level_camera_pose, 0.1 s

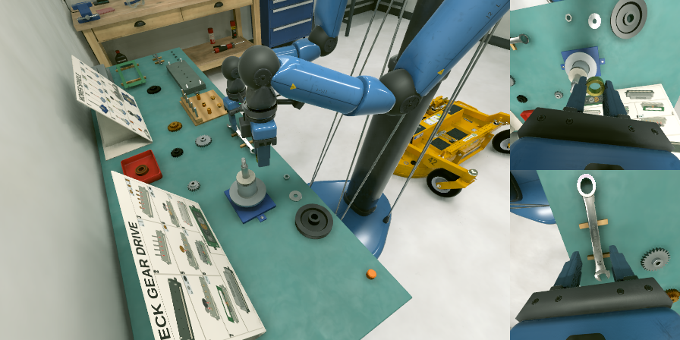R -96 596 772, 0 100 0, -86 0 -50, 50. L -13 434 431, -2 100 -1, 19 0 -98, 31. Base. Camera 673, -5 75 66, 100 7 0
R476649443500600500414500450050 L497609358498600499519500402031 B500500500

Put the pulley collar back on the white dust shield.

L487608364499600500511500401021
